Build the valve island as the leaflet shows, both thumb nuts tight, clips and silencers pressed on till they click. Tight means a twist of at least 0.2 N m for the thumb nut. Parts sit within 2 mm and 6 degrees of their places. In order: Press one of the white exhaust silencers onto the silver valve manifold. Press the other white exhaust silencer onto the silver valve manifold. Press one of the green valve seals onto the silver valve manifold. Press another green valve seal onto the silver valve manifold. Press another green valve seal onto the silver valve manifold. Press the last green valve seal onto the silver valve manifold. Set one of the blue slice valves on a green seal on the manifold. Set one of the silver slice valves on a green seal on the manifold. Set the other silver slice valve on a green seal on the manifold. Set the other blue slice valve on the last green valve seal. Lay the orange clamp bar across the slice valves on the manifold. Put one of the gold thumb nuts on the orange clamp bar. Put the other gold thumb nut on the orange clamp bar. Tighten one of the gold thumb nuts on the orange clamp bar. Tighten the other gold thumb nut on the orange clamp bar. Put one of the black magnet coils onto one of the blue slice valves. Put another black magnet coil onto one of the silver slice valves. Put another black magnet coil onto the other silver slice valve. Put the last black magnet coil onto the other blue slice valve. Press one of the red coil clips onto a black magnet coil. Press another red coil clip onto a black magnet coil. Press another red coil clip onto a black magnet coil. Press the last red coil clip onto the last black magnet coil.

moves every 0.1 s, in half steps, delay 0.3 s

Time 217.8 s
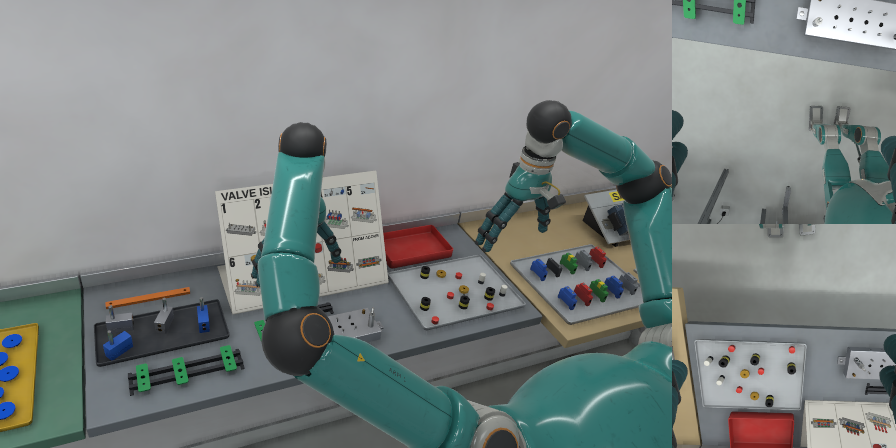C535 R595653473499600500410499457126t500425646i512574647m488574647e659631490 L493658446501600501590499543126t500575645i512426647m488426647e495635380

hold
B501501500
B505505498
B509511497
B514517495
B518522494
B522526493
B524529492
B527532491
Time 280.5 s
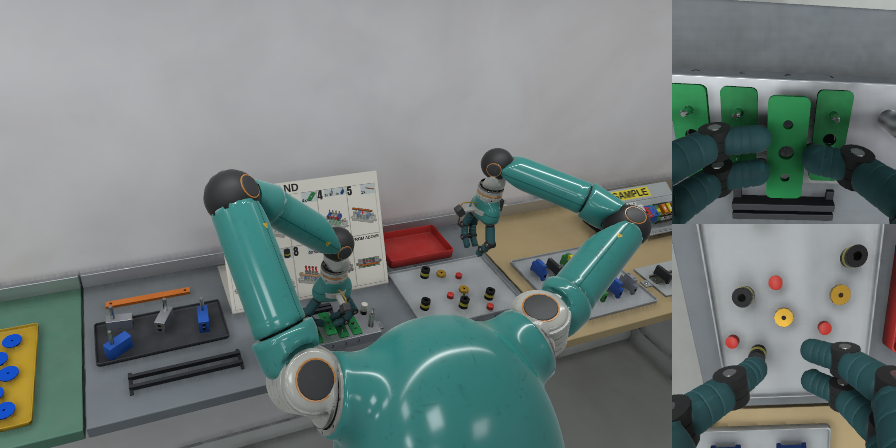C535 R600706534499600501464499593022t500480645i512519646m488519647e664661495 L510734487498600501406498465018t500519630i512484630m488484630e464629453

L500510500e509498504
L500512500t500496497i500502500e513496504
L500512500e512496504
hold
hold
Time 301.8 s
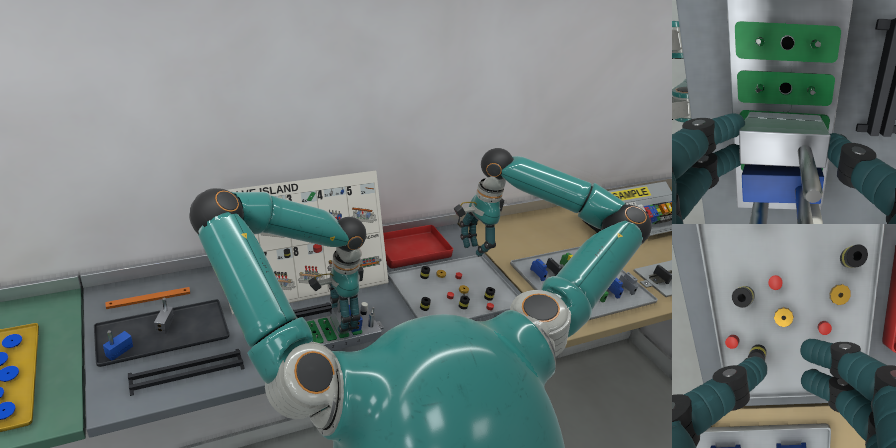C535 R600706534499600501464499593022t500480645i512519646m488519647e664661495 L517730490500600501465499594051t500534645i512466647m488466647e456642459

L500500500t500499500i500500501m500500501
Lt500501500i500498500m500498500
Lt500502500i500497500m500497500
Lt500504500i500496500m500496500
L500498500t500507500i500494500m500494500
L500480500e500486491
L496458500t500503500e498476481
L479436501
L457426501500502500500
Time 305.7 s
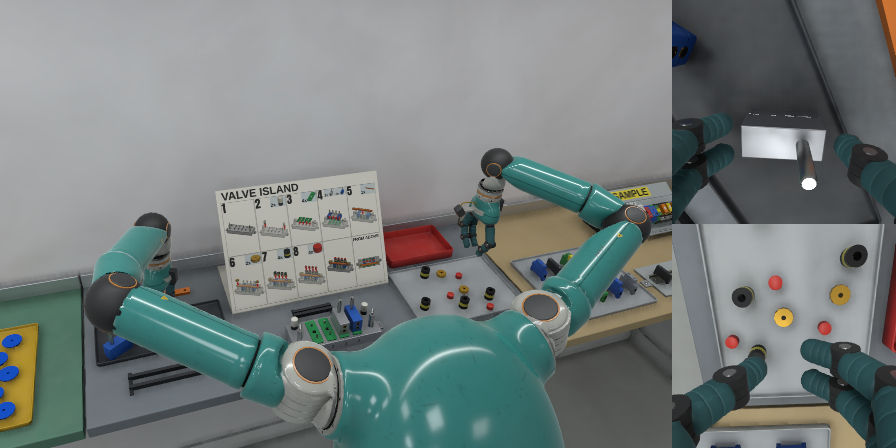C535 R600706534499600501464499593022t500480645i512519646m488519647e664661495 L415735491500600500512500599067t500542646i512459647m488458647e422660419

Lt500496500i500504500m500504500
L500502500t500495500i500505500m500505500
L500504500t500495500i500505500
Lt500495500i500505500m500505500
Lt500495500i500505500m500505500
Lt500495500i500505500m500505500
Lt500499499i500501499m500501499
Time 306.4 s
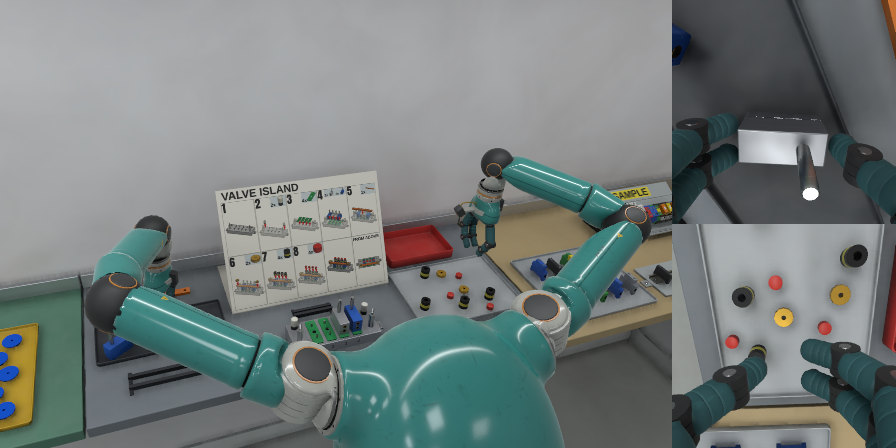C535 R600706534499600501464499593022t500480645i512519646m488519647e664661495 L415736491500600500512500599059t500538646i512463647m488462647e421661419

Lt500494499i500504499m500504499
L500496500t500489497i500508498m500508498
L500478500t500485497i500511498m500511498
L500458500t500487497
L500452500t500486497i500511498m500511498
L500458500
L498476499
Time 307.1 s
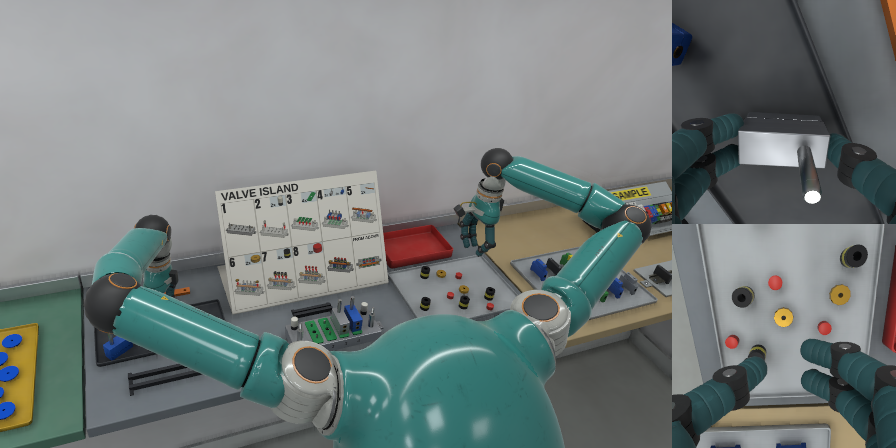C535 R600706534499600501464499593022t500480645i512519646m488519647e664661495 L415735491500600500513500599051t500534645i512466646m488466646e421660419

L498492499
hold
hold
L519496498500498500500
L541492498500494500500
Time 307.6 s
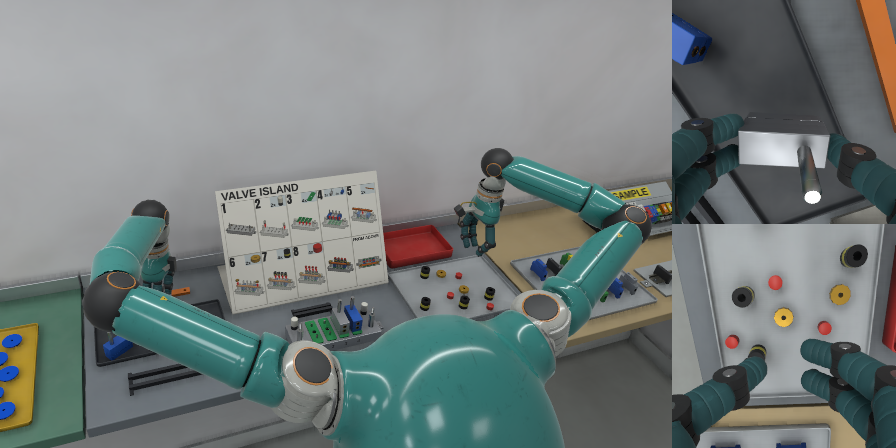C535 R600706534499600501464499593022t500480645i512519646m488519647e664661495 L415726491500600500513500599051t500534645i512466646m488466646e422658418

L566488497500490500500
L589486497500488500500
L605484496500486500500e509480509
L614482496500484500500e512478517
L616482495500482500500e514478522
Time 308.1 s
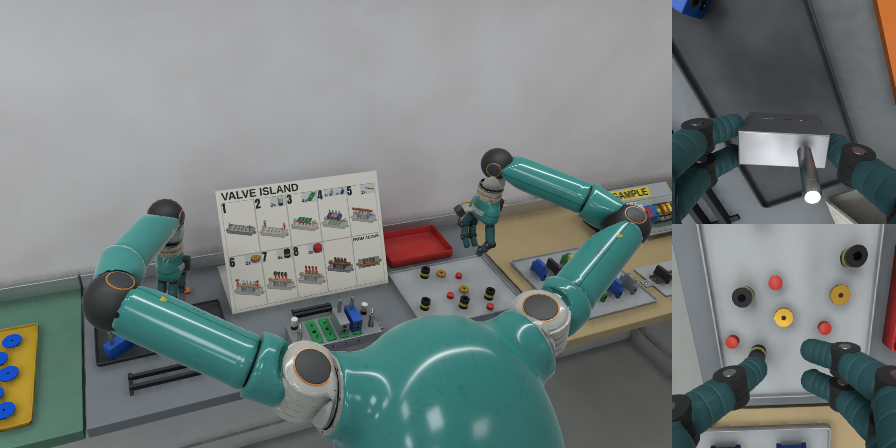C535 R600706534499600501464499593022t500480645i512519646m488519647e664661495 L425725491499600500507500600051t500534645i512466646m488466646e422658417

L616482495498482499500e518474531
L616480495498482499500
L616482495500484500500
L616482495501484498500
L616482495501482498500
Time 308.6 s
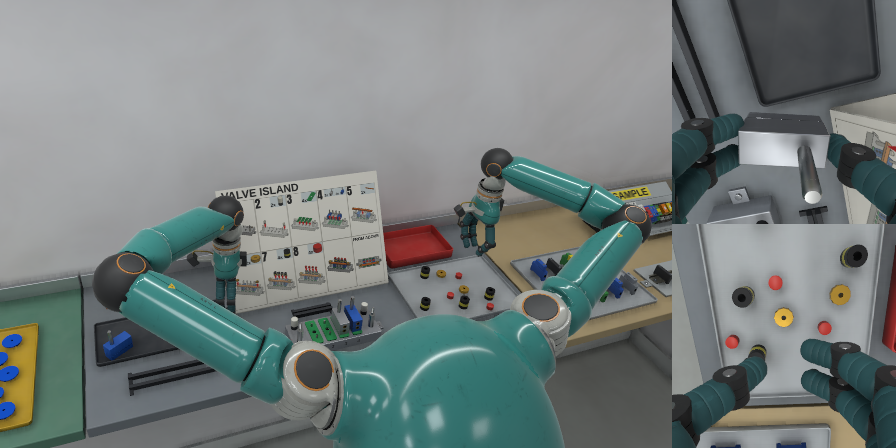C535 R600706534499600501464499593022t500480645i512519646m488519647e664661495 L456720490499600500492500600051t500534645i512466646m488466646e425652422

L616482495498482499500e548464557
L615482497498482499500e558460560
L614488496500482500500e562464560
L606500494500482500500e561474557
L579530494499488497500e549492551
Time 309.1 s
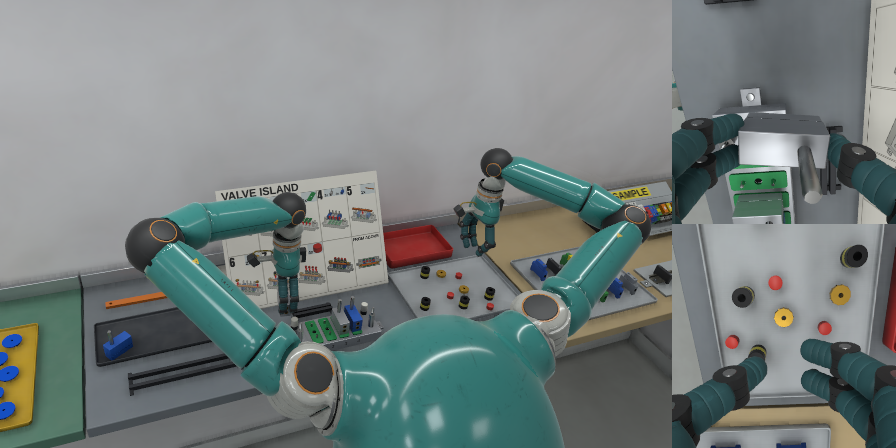C535 R600706534499600501464499593022t500480645i512519646m488519647e664661495 L488715488498600499476500597051t500534645i512466646m488466646e435644436

L550552498501494498500e532510543
L524552501e518516531
L507540499
L500518500
hold
